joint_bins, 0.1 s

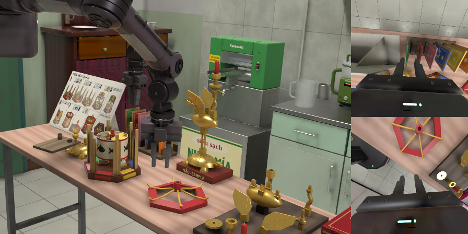R joints 90 50 -123 95 -57 -3 66, 460 -280 932, 0 0 -100, 93 -37 0, 26. L joints 91 48 -124 73 -60 9 -35, 526 387 947, -2 3 -100, 47 -88 -3, 26. Torso joints 882. Base. Camera 129 -1418 1392, 30 92 -26, 95 -30 4

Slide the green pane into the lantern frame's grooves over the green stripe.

128 128 128 128 128 128 128 61 126 127 128 126 129 128 128 61 128 128 128 128
